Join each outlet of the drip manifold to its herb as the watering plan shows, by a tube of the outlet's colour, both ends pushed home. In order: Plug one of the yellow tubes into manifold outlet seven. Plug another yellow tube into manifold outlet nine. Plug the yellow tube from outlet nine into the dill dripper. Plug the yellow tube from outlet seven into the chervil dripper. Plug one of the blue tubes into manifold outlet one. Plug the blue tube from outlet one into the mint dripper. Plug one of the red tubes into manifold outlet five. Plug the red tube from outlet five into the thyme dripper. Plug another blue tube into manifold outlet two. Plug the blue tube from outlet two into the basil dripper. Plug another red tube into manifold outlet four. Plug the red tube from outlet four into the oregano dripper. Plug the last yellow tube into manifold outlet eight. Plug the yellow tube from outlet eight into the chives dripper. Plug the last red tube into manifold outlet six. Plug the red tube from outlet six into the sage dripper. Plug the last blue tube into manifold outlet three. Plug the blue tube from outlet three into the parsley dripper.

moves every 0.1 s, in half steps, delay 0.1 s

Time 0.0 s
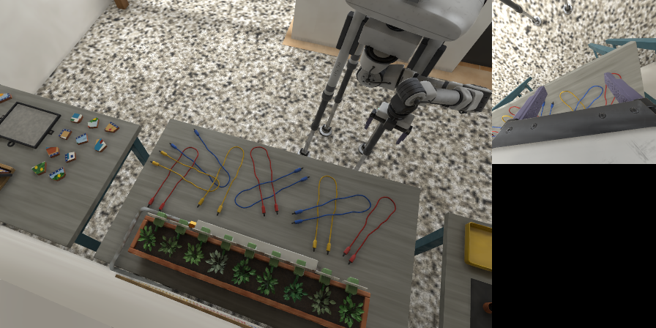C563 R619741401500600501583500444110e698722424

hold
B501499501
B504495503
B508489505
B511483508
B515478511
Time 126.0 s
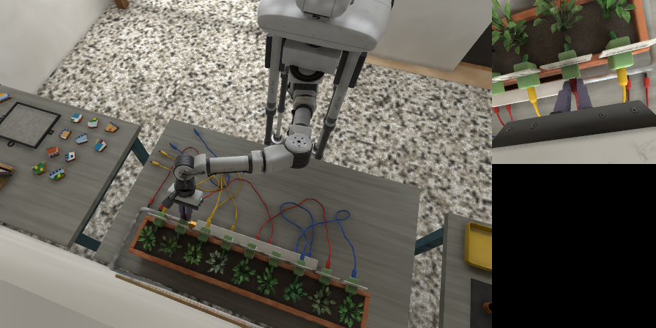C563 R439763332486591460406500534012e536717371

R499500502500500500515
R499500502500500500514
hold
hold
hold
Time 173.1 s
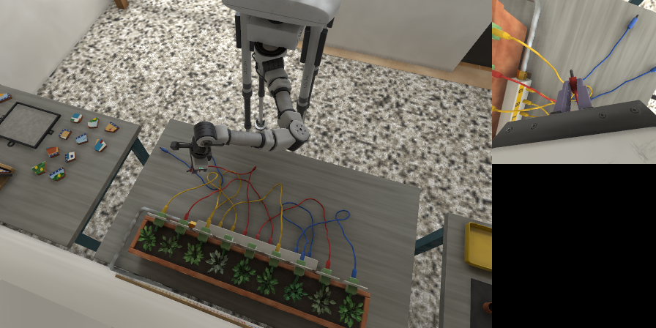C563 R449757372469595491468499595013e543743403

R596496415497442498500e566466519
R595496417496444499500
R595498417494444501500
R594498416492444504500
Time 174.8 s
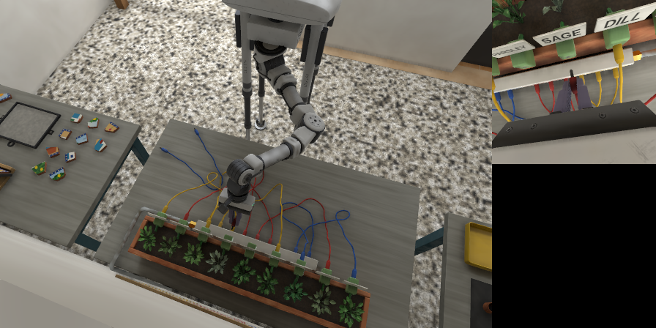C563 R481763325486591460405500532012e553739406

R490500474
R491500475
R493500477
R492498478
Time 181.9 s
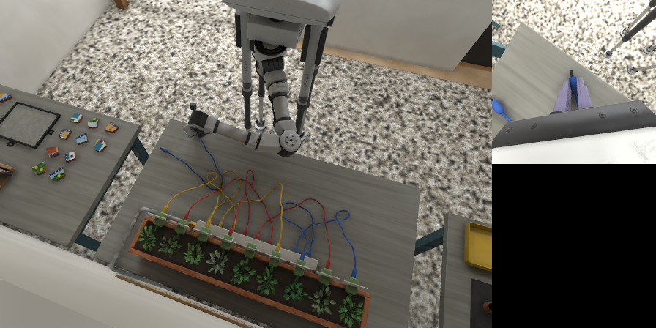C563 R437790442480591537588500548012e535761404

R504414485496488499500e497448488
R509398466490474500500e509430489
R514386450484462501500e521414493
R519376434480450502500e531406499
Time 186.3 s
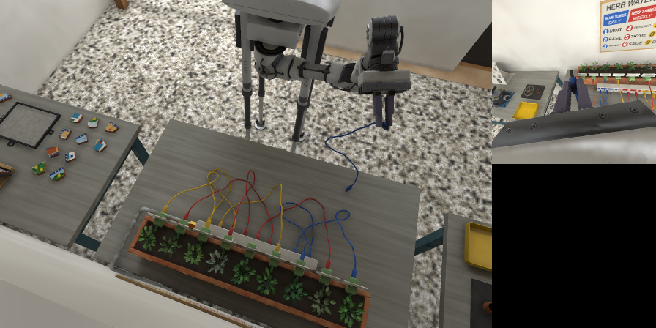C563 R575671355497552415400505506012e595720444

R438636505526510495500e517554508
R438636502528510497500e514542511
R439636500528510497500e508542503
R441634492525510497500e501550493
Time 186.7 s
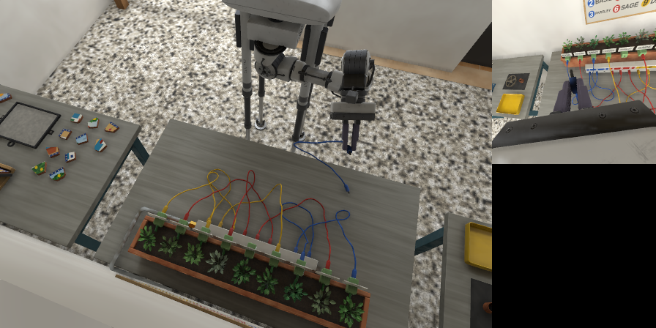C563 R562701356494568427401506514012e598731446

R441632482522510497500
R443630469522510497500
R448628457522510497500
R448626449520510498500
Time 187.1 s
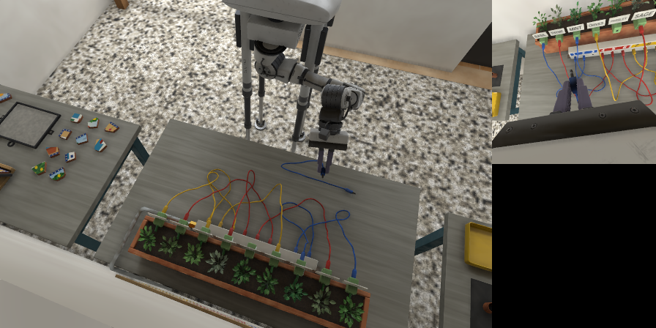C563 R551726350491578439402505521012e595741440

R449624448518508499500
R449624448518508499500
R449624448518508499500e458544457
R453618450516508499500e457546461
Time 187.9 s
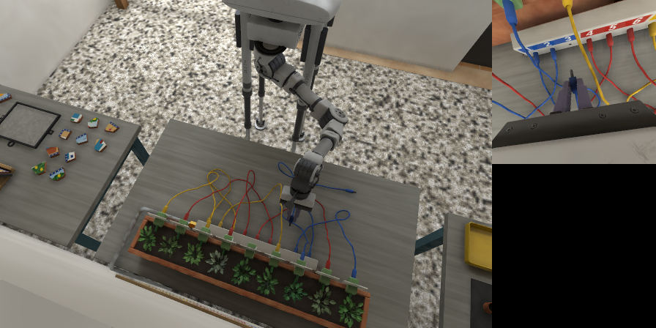C563 R532776328486591460406500533012e579757425

R487562462
R489550469
R493536477
R497518485
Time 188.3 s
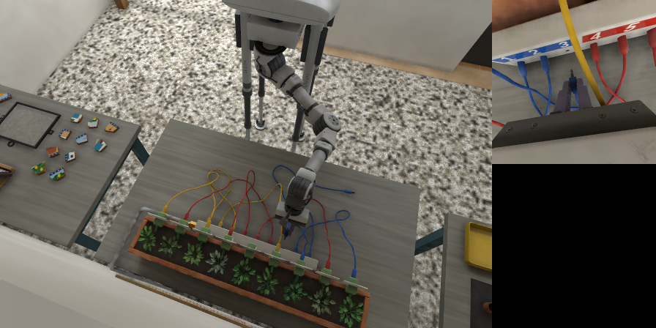C563 R529788321486591460406500533012e575761422

R499506494
hold
hold
hold
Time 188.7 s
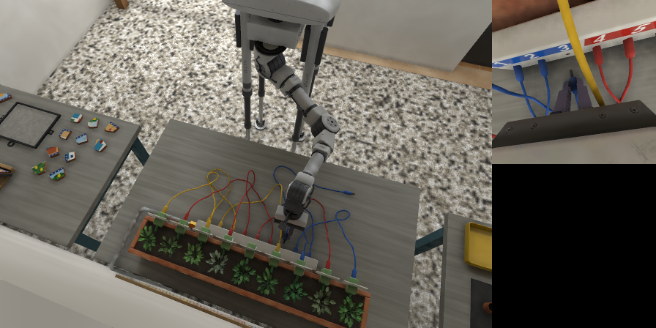C563 R529790320486591460406500533012e574761422

hold
hold
hold
hold
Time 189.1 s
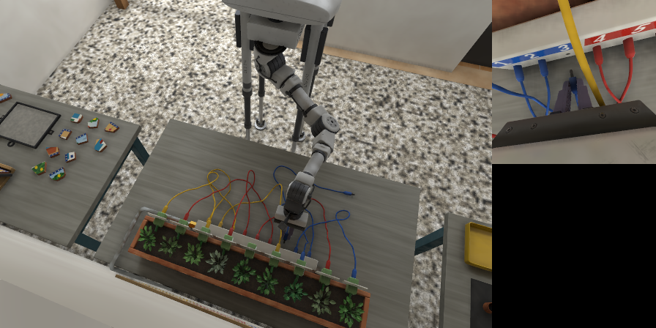C563 R529790320486591460406500533012e574761422

hold
hold
hold
hold
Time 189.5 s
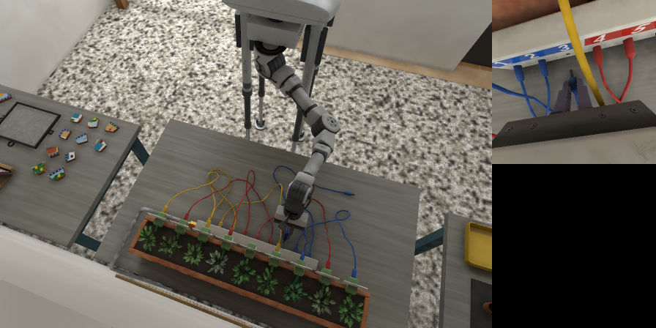C563 R529790320486591460406500533012e574761422

hold
hold
R496500495
R494500488
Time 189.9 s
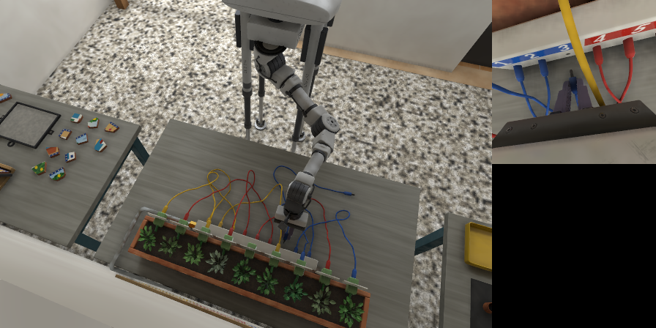C563 R529790319486591460406500533012e574761421

R492498478
R489496471
R488496473
R490498477
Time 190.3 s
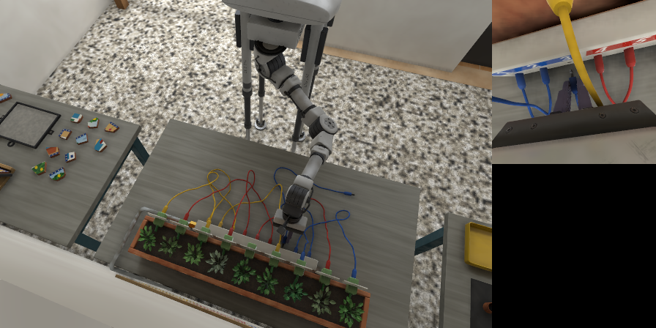C563 R527789315486591460406500533012e570758418

R493500479
R494500482
R492502481
R493502479
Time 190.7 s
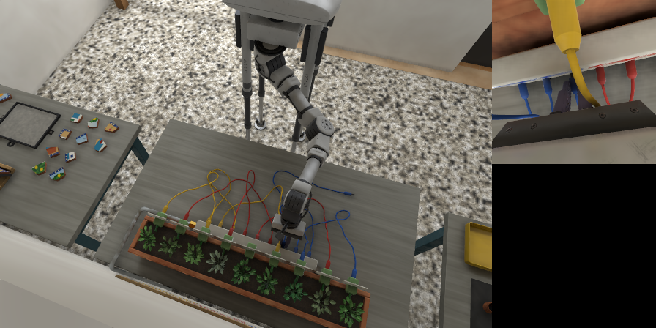C563 R525789311486591461406500533012e566757415

R493502479
R495502484
hold
hold
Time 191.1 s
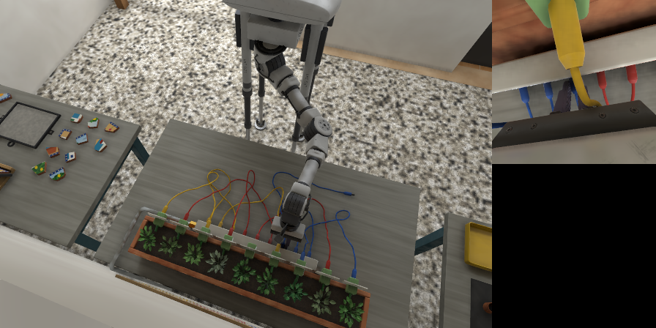C563 R525789310486591462406500533012e565756414

R498502493
R500502500
R500502503
hold
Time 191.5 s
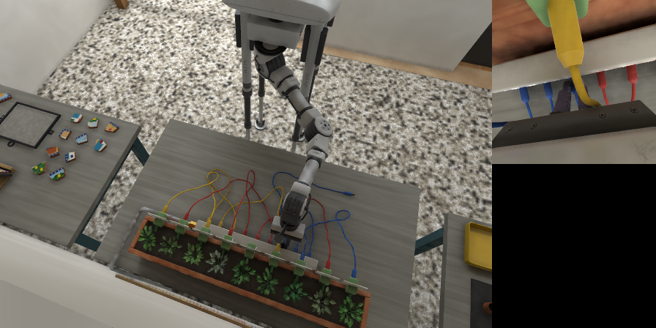C563 R525789310486591460405500533012e566757415

hold
R500500503500500500514
R500500503500500500513
hold
hold
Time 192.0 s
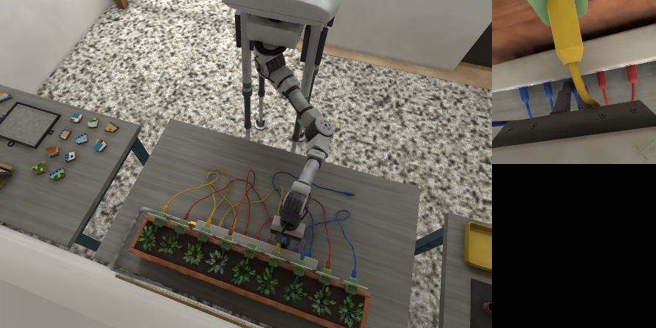C563 R525789310486590460405500533025e567757415

R502498501
R504488511503498500500
R510470526503496500504
R522446550502492501500
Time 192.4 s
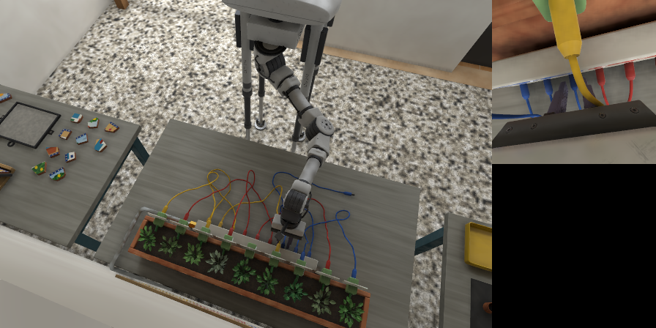C563 R526785314487591461405500531025e569756416

R536428571504486501500e549488531
R549426584507478501500
R558432591509472502500
R569442594509464502500
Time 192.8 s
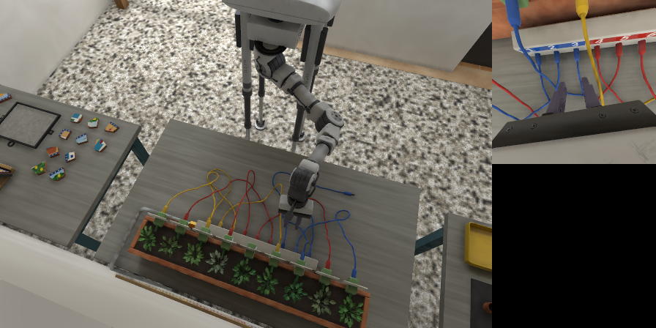C563 R536771330492592462401498517029e581753425

R579448597510454500500e566460559
R587464596510440500500e575424573
R596480595510430500500e573412582
R600496590508424499500e557418583
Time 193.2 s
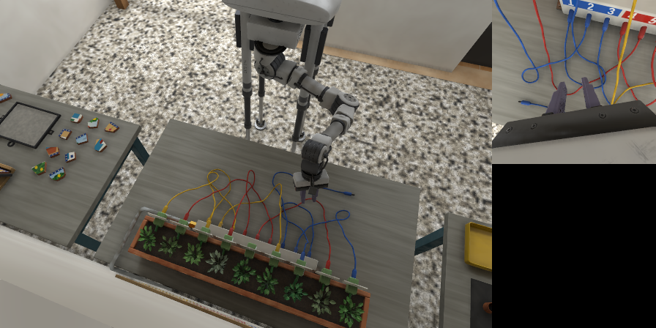C563 R556763353509595469405499468029e596741441

R599508585505420496500e546426581
R597524573501418493500e533448569
R593538560496420492500e523456558
R582562538493426489500e513478535
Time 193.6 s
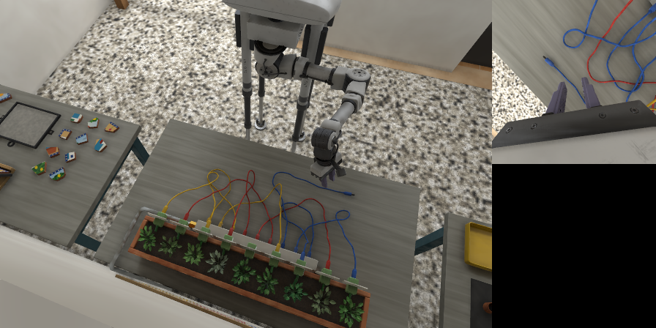C563 R577770368530593480440502420029e603729456

R569576519490434490500
R548570504492454491500
R525548497495474494500
R508524496
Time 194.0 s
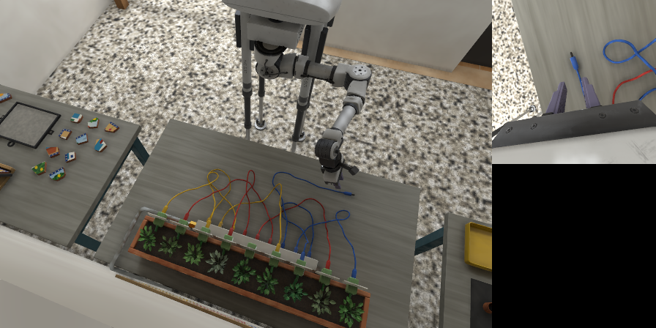C563 R585782369539591486466500406029e604732457

hold
R500500500500500500500
hold
R501500498
R509504495500498500500
R520510490500494500500
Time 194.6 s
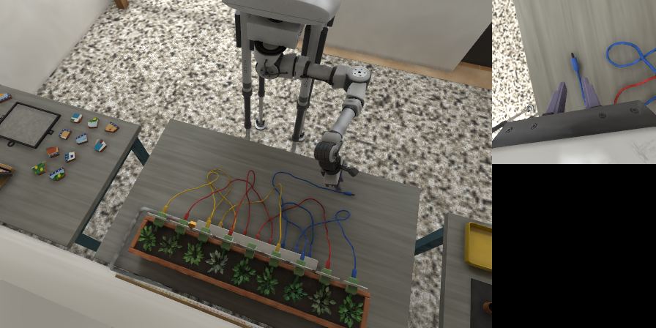C563 R586783368540591486467500406029e604732457

R535522481500490500500
R541530476500490500500
R533536480500492500500
R520534490
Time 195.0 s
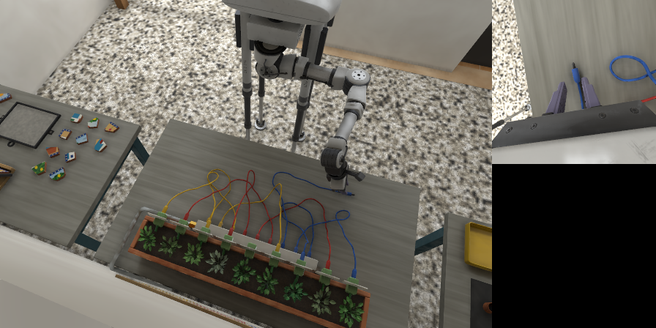C563 R594789364541591489474500403029e603735454

R510526497
R504516498
R501508498
hold
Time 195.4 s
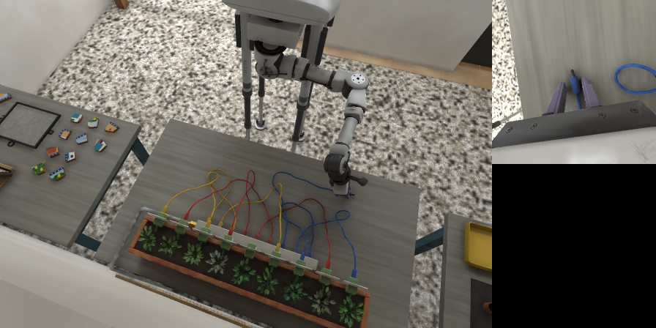C563 R595793363541591489474500403029e603737454

hold
R499500502500498500470
hold
R500500500500500500500
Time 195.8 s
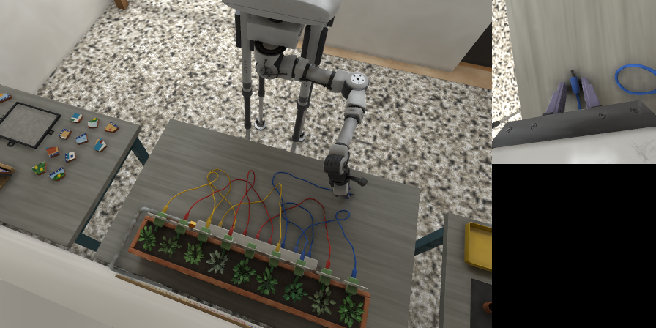C563 R595793363541591490475500403029e603737454

hold
hold
hold
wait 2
R494482498500502500500
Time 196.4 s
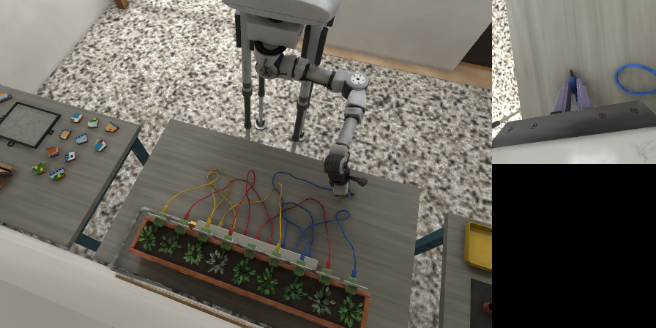C563 R595793363541591489475500403012e603737454

R488458496502506501500
R478428493503510502500
R470408489502512504500
R464396487502514504500
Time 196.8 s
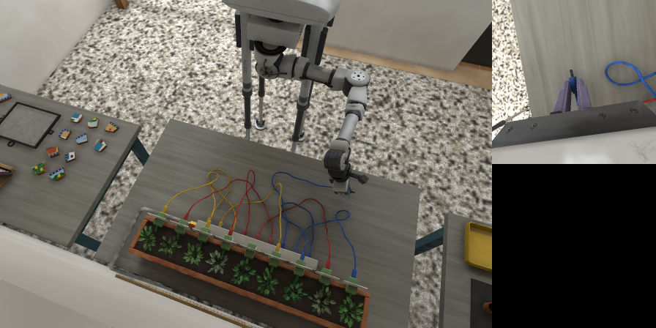C563 R591779362539591488469501405012e602730453

R460396486505518504500
R442410480506528505500
R421432471507538508500e473456469
R403460465507546508500e470460467
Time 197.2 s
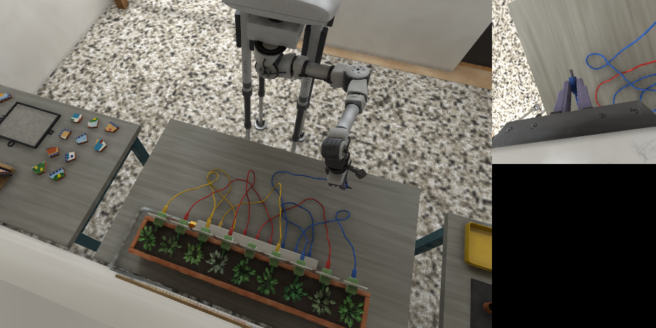C563 R575759356531594483446503416012e598720448

R390482462505552509500e471480462
R386494461504556508500
R387496460502556507500
R387496460499556507500
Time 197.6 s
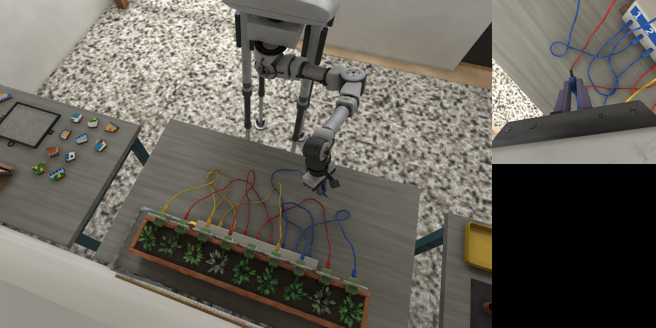C563 R554757349519595477419502441012e591717438

R387498463498556506500
R387498463496556505500
R387496463495556504500
R388494461492556501500
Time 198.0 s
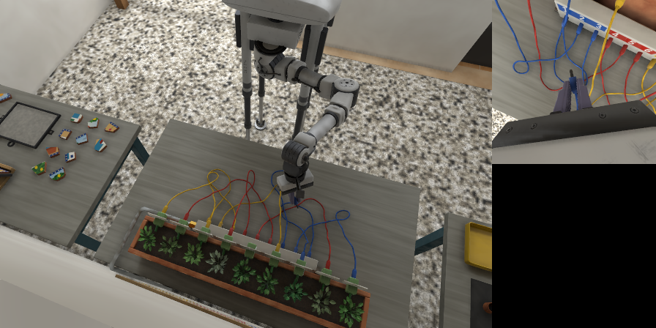C563 R526757340503595469401498485012e582720428

R391496458490554500500
R403506452490550500500
R419516444488544499500
R441524439488536499500
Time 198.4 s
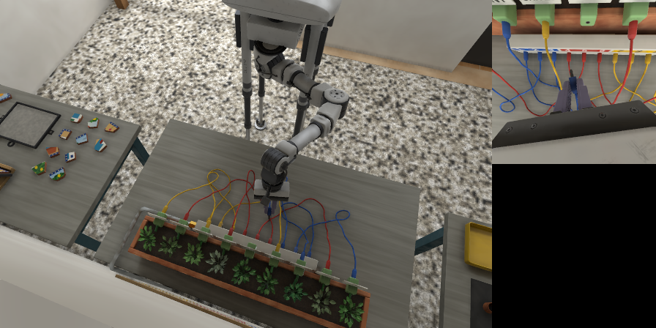C563 R508758331492593464402498517012e572722418

R460528441490528500500
R477524454493518499500
R491516470496510499500
R497508488
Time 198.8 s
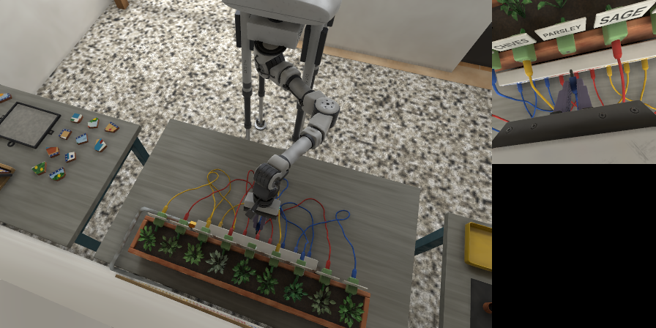C563 R502763320486591460406500533012e565726413

hold
hold
hold
hold
R499500492
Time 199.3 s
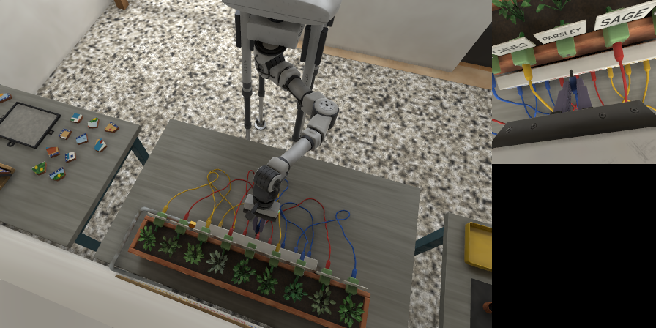C563 R502763320486591460405500533012e565727413

R494502482
R488502476
R487502472
R491500473
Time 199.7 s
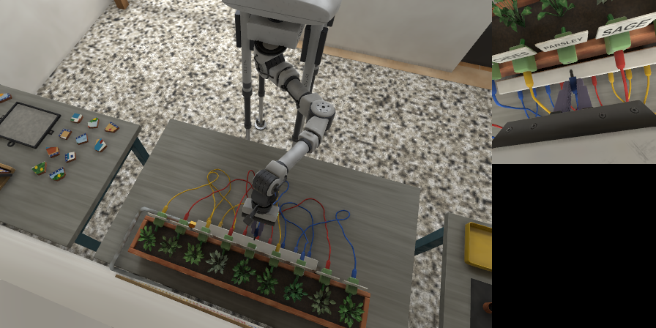C563 R500763315486591461405500533012e560727411

R491500475
R492500478
R493500479
R495500481
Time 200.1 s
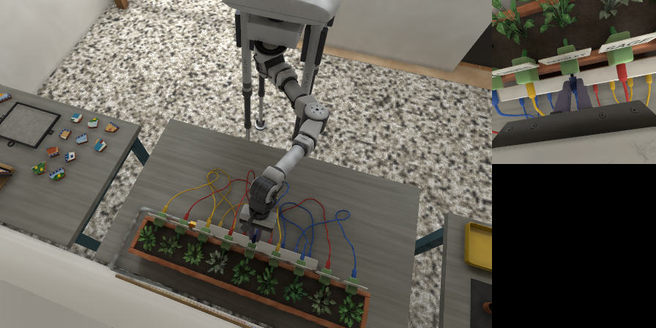C563 R499763311487591461405500533012e555727408

R495500481
hold
hold
R499500494
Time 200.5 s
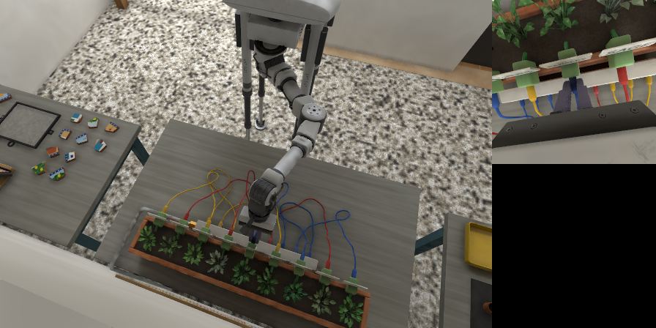C563 R498763311487592462406500533012e554727408

R502500501
R500500503
R500500503
hold
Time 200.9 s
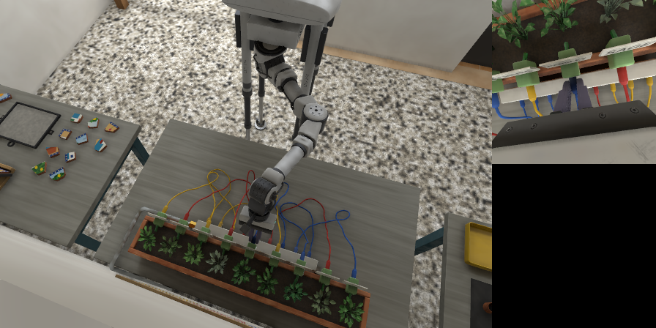C563 R498763311486591460405500533012e555727408

hold
R502500501500500500514
hold
hold
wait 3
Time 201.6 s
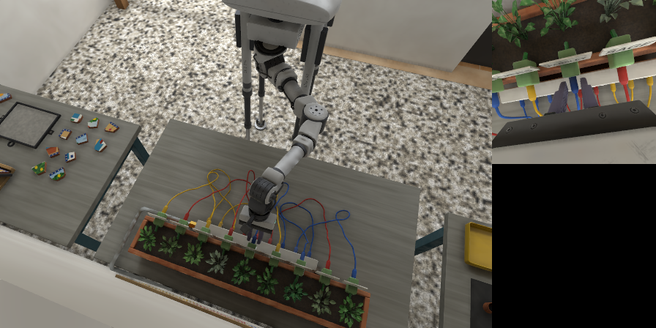C563 R499763311486591460405500533026e556727409

R502492507500500500507
R506480518
R513458538500500500516
R520438559
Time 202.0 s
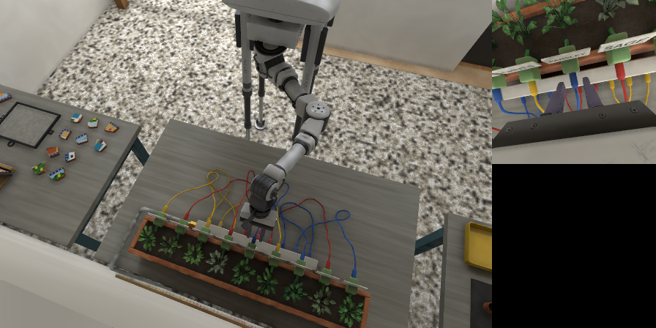C563 R500759315486591460405500533047e560724411

R528430581e563474539
R533440597502500501500
R537448605
R539450609
